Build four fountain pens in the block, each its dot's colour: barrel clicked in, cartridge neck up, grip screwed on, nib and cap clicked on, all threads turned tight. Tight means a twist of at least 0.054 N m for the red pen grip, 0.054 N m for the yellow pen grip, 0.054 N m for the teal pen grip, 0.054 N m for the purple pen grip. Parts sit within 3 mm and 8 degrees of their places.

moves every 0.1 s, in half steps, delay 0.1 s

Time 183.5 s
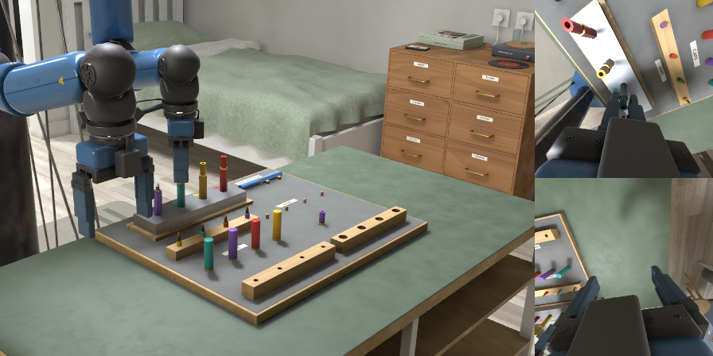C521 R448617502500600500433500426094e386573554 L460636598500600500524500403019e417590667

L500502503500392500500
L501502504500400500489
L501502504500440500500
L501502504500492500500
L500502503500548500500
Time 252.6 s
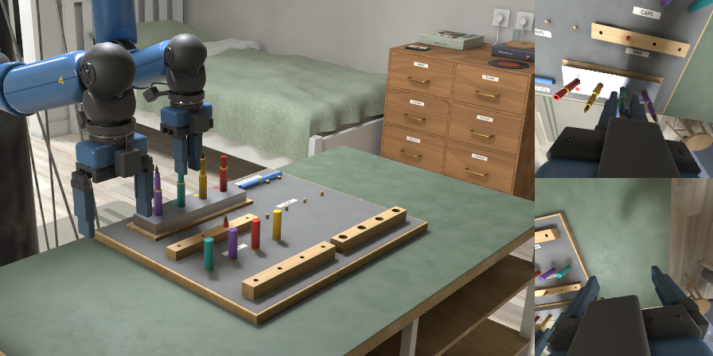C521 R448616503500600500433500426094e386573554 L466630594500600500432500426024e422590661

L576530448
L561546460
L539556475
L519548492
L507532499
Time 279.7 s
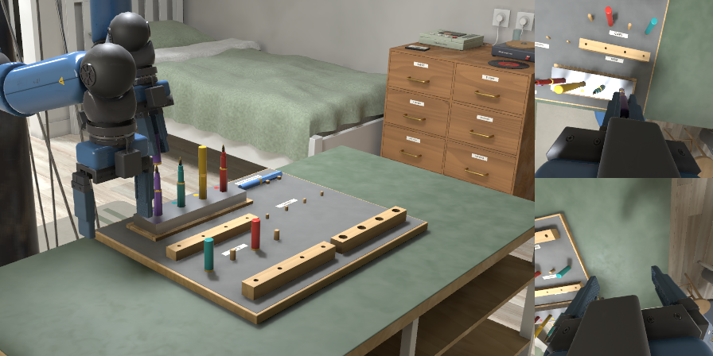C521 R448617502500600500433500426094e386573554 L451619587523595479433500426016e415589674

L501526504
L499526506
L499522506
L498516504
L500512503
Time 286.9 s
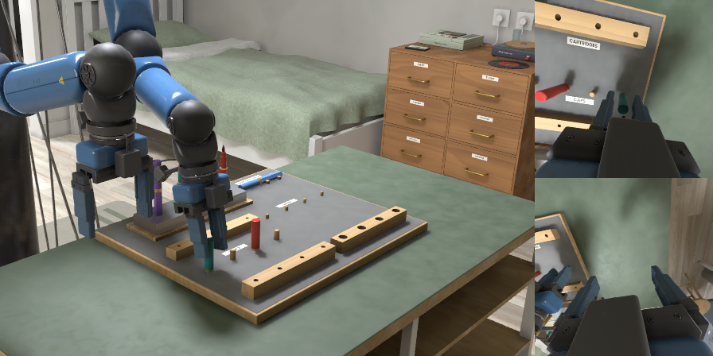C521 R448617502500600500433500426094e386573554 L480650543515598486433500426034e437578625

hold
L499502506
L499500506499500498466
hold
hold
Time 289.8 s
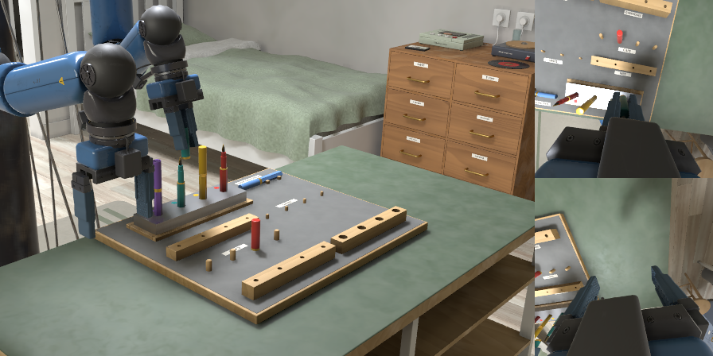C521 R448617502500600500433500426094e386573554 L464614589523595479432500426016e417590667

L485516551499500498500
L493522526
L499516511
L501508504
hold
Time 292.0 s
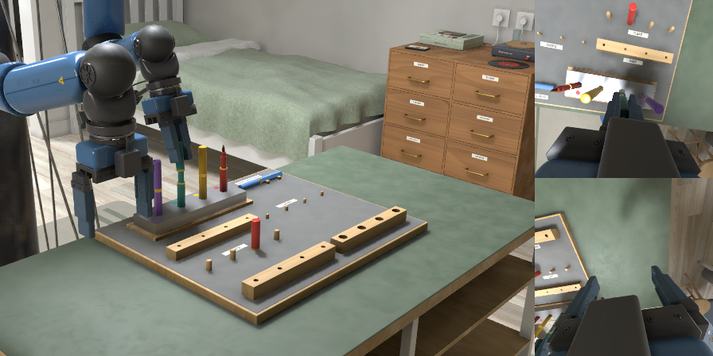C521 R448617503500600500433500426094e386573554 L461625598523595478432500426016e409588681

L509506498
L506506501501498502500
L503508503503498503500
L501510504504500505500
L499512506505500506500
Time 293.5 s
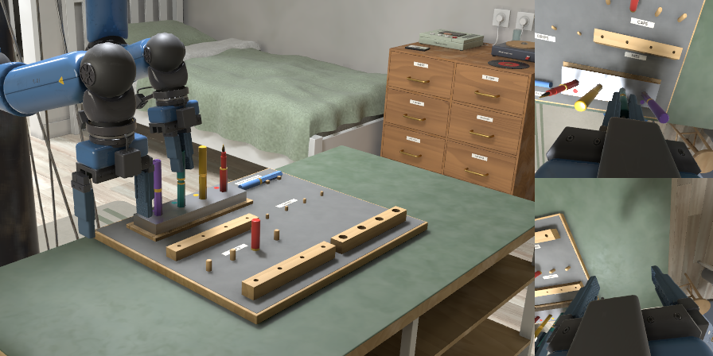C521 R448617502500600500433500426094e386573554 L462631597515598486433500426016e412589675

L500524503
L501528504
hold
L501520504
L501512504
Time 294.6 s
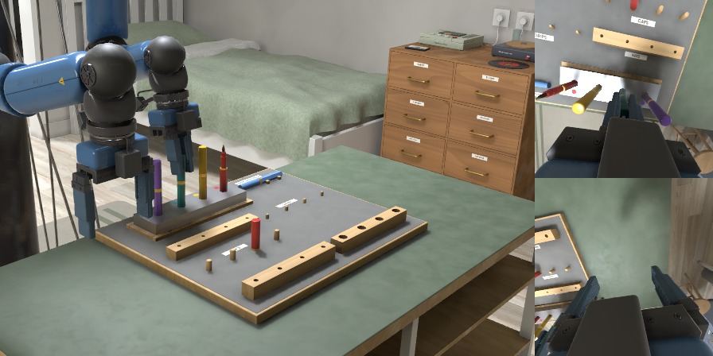C521 R448617502500600500432500426094e386573554 L462632597515598486433500426016e412589676

L500500503
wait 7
L500500503500500500518
hold
hold
hold
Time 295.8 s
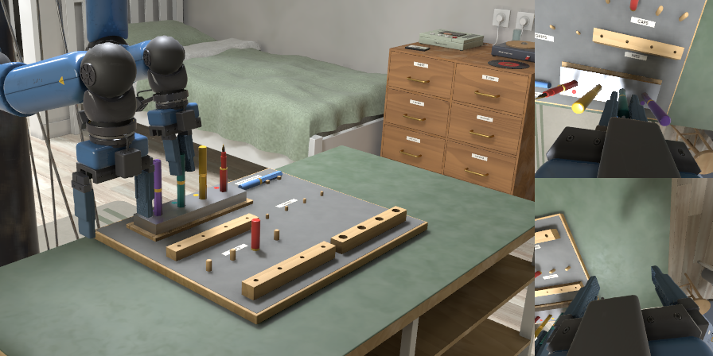C521 R448617502500600500433500426094e386573554 L462631597515598486433500426034e412589675

hold
L509502498
L523502487
L545500466
L568500447
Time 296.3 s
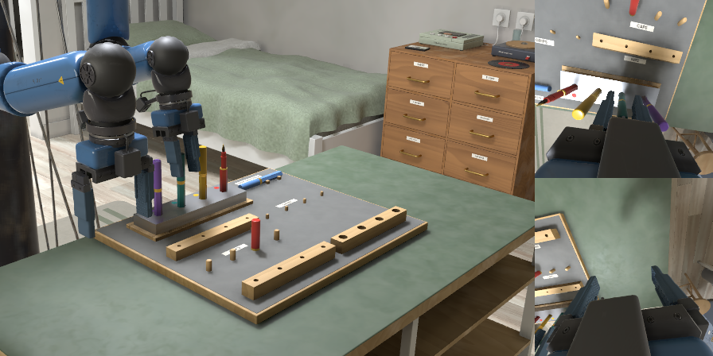C521 R448616503500600500433500426094e386573554 L466631593515598486433500426034e415590670

L580500437
L585502433
L586504432
L586508434
L578518441
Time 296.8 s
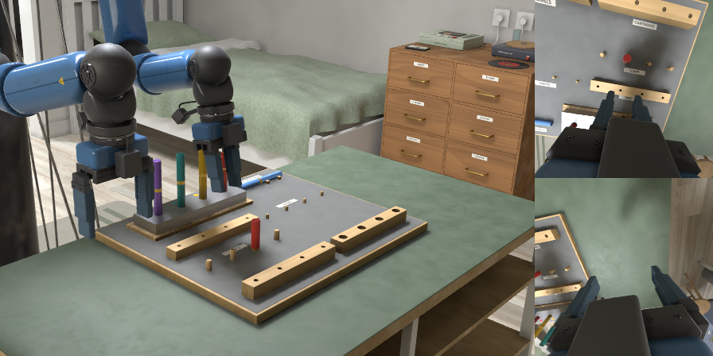C521 R448617502500600500433500426094e386573554 L487632576515598486433500426034e429588652

L567532450
L546536465
L523532484
L507522499
hold
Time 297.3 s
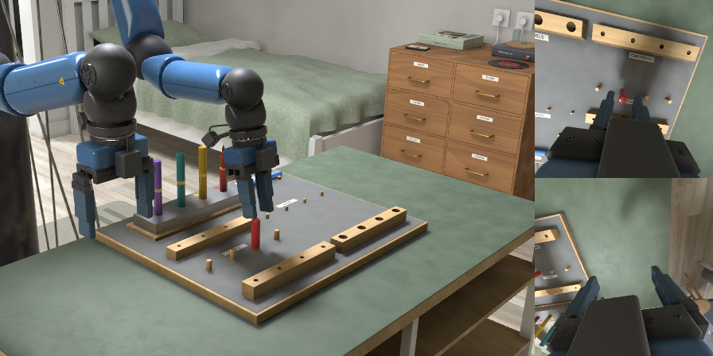C521 R448617502500600500433500426094e386573554 L500639565515598487433500426034e441582638

hold
L498502504
hold
hold
hold
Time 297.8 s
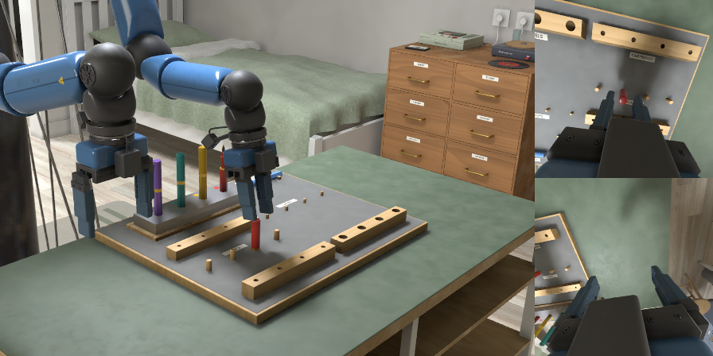C521 R448617502500600500433500426094e386573554 L500640565515598486433500426034e441582638

hold
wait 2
L500520503
L500540503
L500548503
L500548503
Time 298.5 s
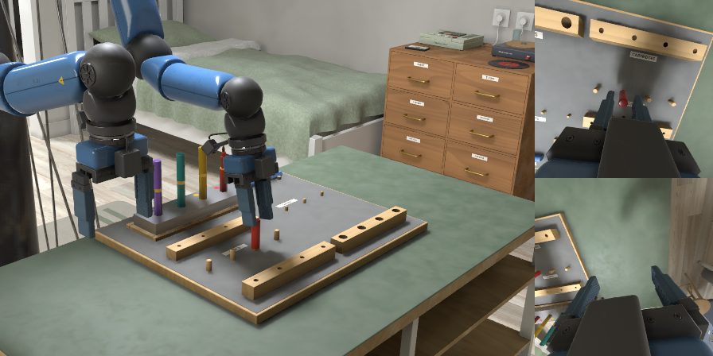C521 R448617502500600500433500426094e386573554 L500644565515598486433500426034e441582638

L498536504
L499520506
L501508504
hold
hold
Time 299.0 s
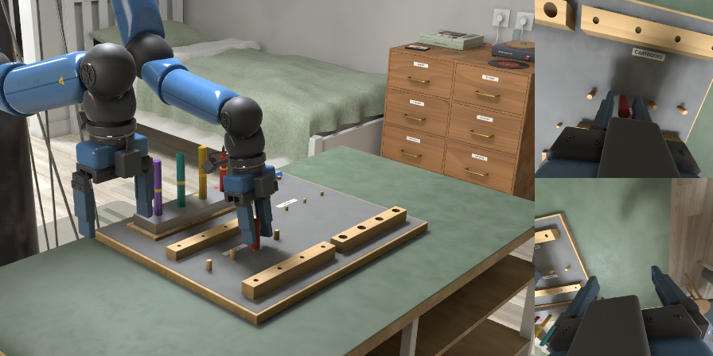C521 R448617502500600500433500426094e386573554 L500652566515598486433500426034e441582638

L500502503499500498466
hold
hold
hold
hold
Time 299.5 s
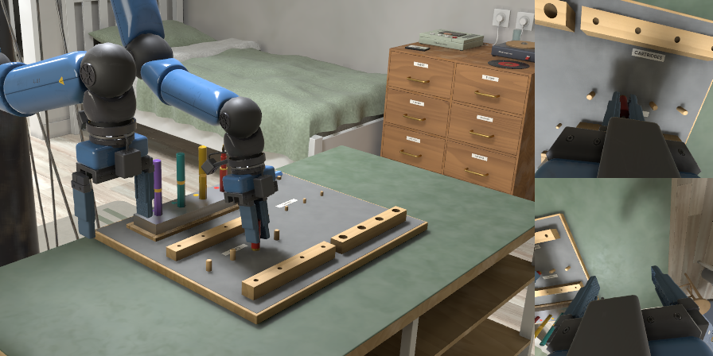C521 R448617502500600500433500426094e386573554 L500652565516598486433500426016e441582638

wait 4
L500502503
hold
hold
L498486504
L498468504
L500446503
L501430507
L495426525
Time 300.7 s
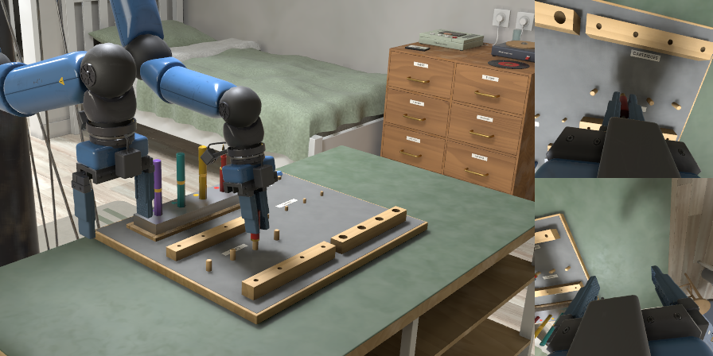C521 R448617502500600500433500426094e386573554 L500645565516598486433500426016e440583639

L486434545499500498500
L478442567497502497500
L473446584497500497500
L471452591497500497500
L471456594497500497500
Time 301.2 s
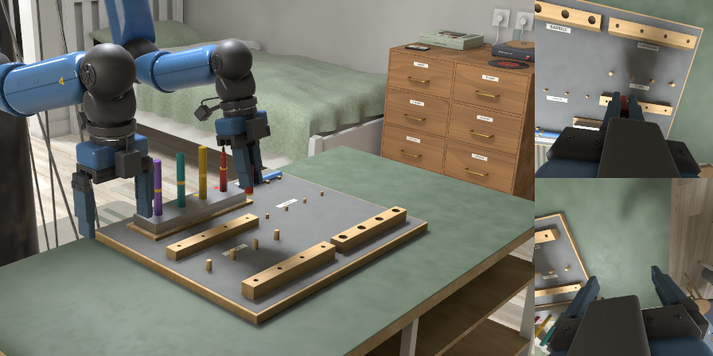C521 R448617502500600500433500426094e386573554 L496627578518597484432500426016e433587649

L471460597497500497500
L469466598496500495500
L469472598496500495500
L469478598497500497500
L471492591497500497500
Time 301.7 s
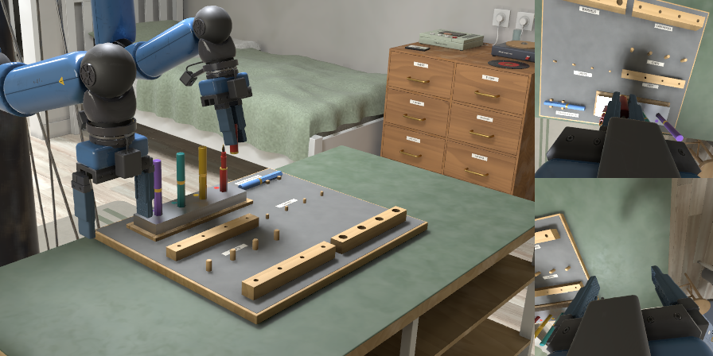C521 R448617502500600500433500426094e386573554 L487616603522596480432500427016e418590666

L477506579
L486516553499500498500
L493520526
L499516511
L501510504
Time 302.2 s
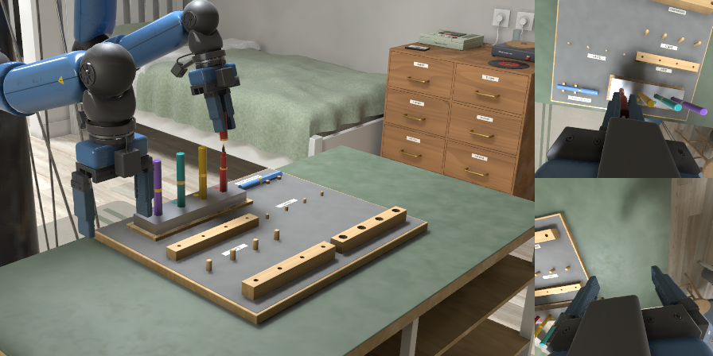C521 R448617503500600500433500426094e386573554 L481616620523595478432500427016e404588674

hold
L501502504
hold
hold
hold
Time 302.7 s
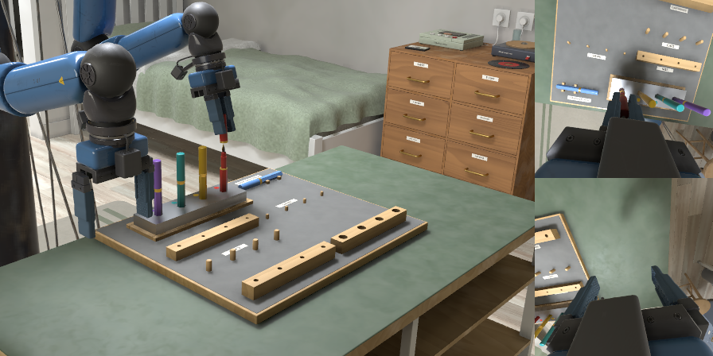C521 R448617502500600500433500426094e386573554 L482617620523595478432500427016e403588675

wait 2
L501512504
L501522504
L498526504
L498526504
L499524506
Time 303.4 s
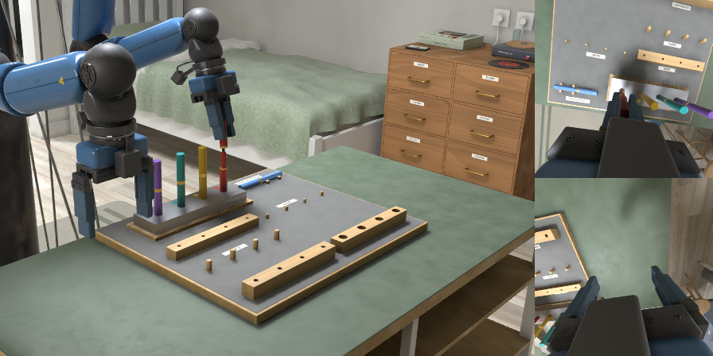C521 R448617502500600500433500426094e386573554 L481621620523595479432500427016e402588675

L499522506
L499518506
L501512504
L503508503
L506506501
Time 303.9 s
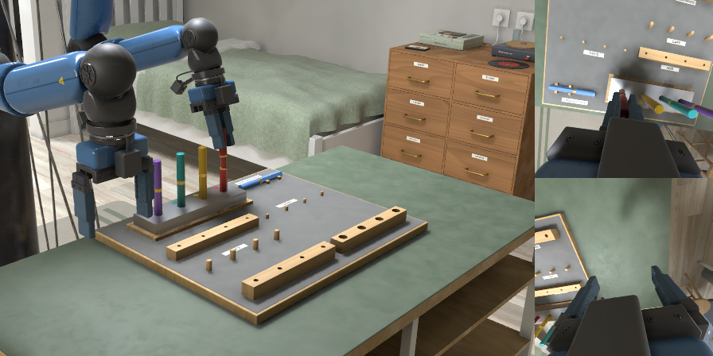C521 R448617502500600500433500426094e386573554 L481625620524595478432500427016e401588676

L509506498
L509506498
L506504501501500502500
L503506503503500503500
L501510504504500505500
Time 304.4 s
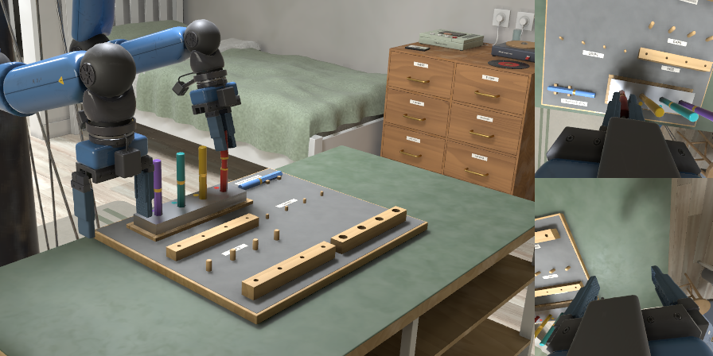C521 R448617503500600500433500426094e386573554 L482626619522595479432500426016e403588675

L499514506505500506500
L499514506506500508500
L501510504508500509500
L503506503
L501504504503500503500
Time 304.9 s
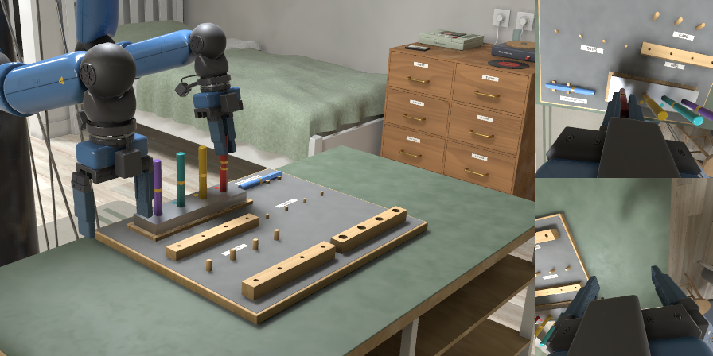C521 R448617502500600500432500426094e386573554 L482629619516597485432500426016e407589673

hold
hold
L500516503
L500528503
L501528504
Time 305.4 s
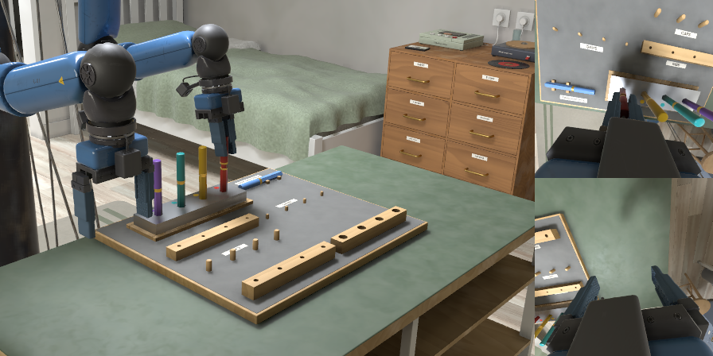C521 R448617502500600500433500426094e386573554 L482630619515598486432500426016e407589673

L501524504
L501528504
hold
L502522506
L502512506
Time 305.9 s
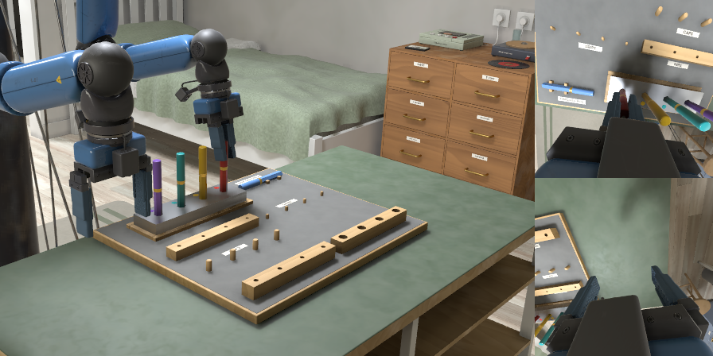C521 R447616503501600500433500426094e386573554 L482632619516598486432500426016e407589673

L501506504
L501500504
L501498504
hold
hold
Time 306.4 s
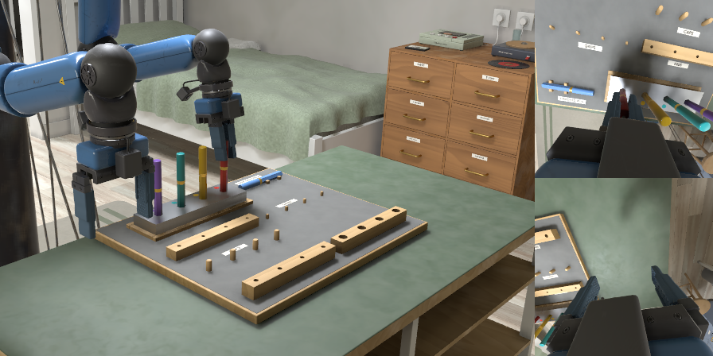C521 R448617502500600500433500426094e386573554 L482631619515598486432500426016e407589673

L498502504
hold
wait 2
L501502504500500500518
hold
hold
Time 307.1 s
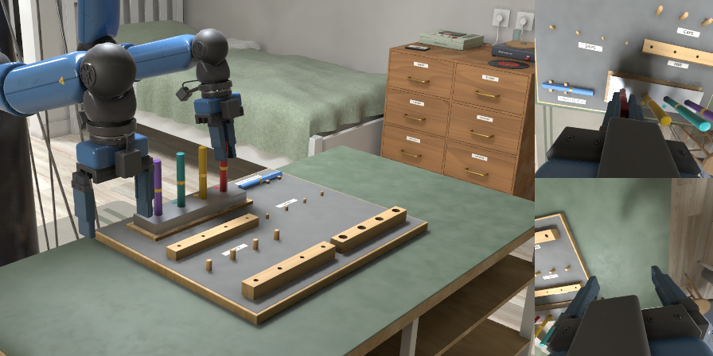C521 R448617502500600500433500426094e386573554 L482631619515598486432500426020e407589673

hold
hold
hold
L500496503
L503480503499500498500
L507456499496500495500
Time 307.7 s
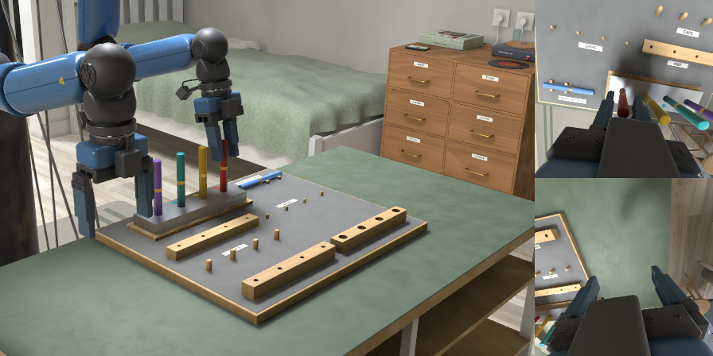C521 R448617502500600500433500426094e386573554 L482630619515598486432500426034e407589673

L514430491494500492500
L521416485491500492500
L526414481491500492500
L526426481491500492500
L524452482495500494500
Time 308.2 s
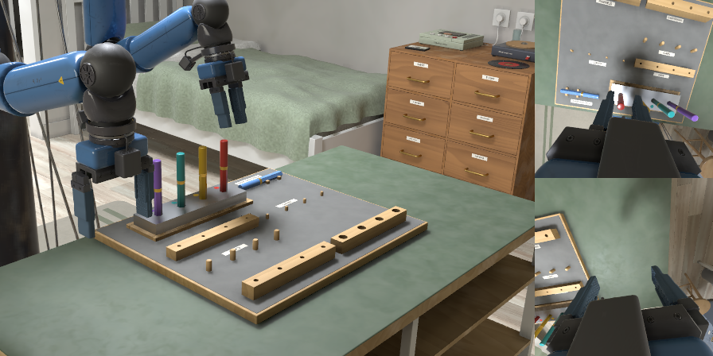C521 R448617502500600500433500426094e386573554 L487610615523595479432500426034e412590669

L518480488497500497500
L511504494497500497500
L506516501
L503512503
hold
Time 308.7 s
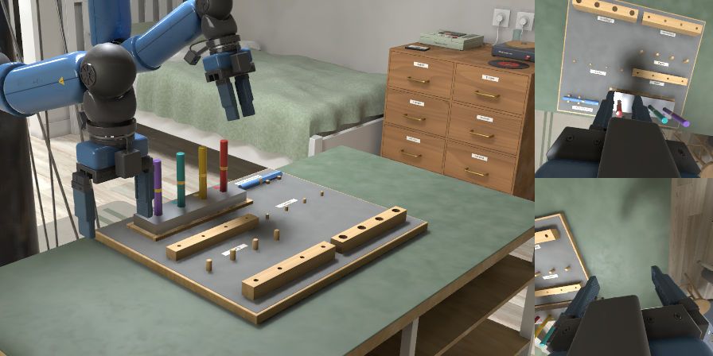C521 R448617502500600500433500426094e386573554 L490607612526594477433500426034e416590667

hold
L501504504
hold
hold
hold
hold
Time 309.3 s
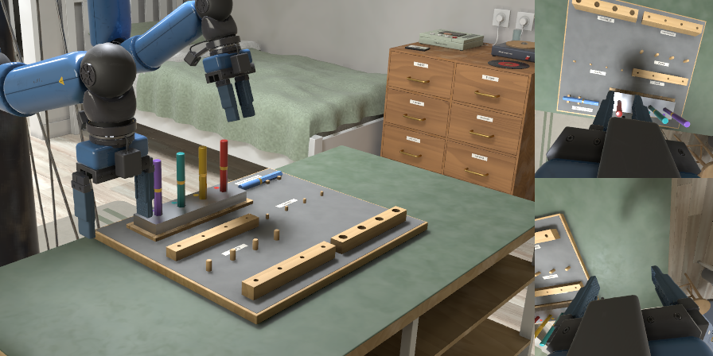C521 R448617502500600500433500426094e386573554 L490607612526594477433500426034e416590667

hold
hold
hold
hold
hold
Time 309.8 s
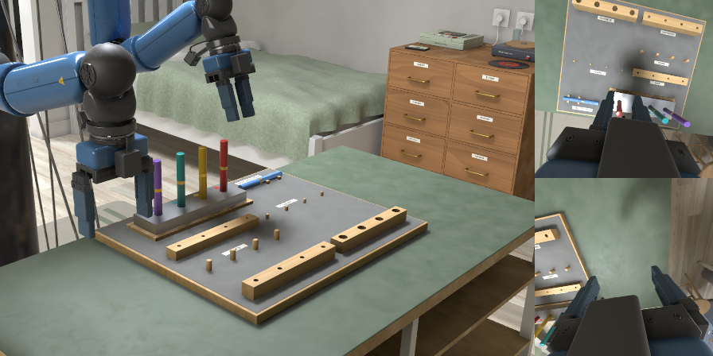C521 R448617502500600500433500426094e386573554 L490607612526594477433500426034e416590667

done
